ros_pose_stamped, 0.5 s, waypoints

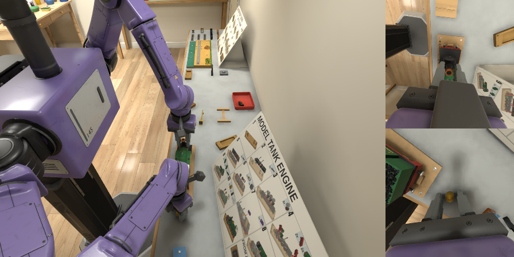R 386 -165 17, 0 0 -100, 75 -67 0, 36. L 383 71 99, 0 0 -100, 100 -6 0, 26. Base. Camera 479 -485 701, -8 72 -69, 100 7 -3
right_pose: {position: {x: 0.3857, y: -0.1648, z: 0.0170}, orientation: {x: -0.913, y: -0.408, z: 0.002, w: 0.001}}
right_gripper: {position: 0.0359}
left_pose: {position: {x: 0.3825, y: 0.0711, z: 0.0994}, orientation: {x: 0.728, y: 0.685, z: 0.003, w: 0.001}}
left_gripper: {position: 0.0256}
base: {forward: 0.0000, left: 0.0000, turn_left: 0.000}

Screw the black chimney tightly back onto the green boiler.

right_pose: {position: {x: 0.3858, y: -0.1647, z: 0.0169}, orientation: {x: -0.913, y: -0.408, z: 0.002, w: 0.001}}
left_pose: {position: {x: 0.3827, y: 0.0713, z: 0.0994}, orientation: {x: 0.947, y: 0.320, z: -0.001, w: 0.002}}
left_gripper: {position: 0.0000}
base: {forward: 0.0002, left: 0.0000, turn_left: 0.000}
